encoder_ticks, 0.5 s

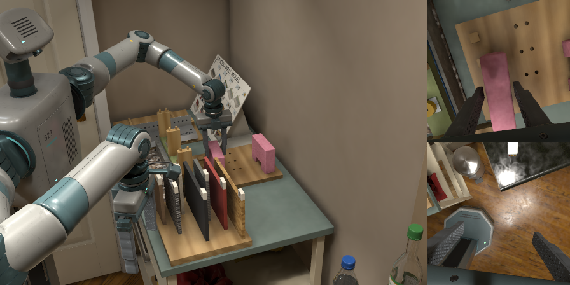R joints 110 59 -89 130 -71 97 -108, 439 -282 380, 0 0 -100, 0 -100 0, 128. L joints 77 86 -98 110 -99 71 -41, 434 556 108, 0 1 -100, 92 38 0, 55. Torso joints 837. Base. Camera 785 -1100 1146, -18 84 -51, 98 19 -4
3294,2719,1039,3524,1244,3154,821,128,2922,3023,937,3304,921,2854,1582,55,837,0,0,2048

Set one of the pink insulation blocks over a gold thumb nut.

3294,2720,1039,3525,1244,3154,821,128,2939,3032,954,3314,936,2886,1577,35,837,0,0,2048
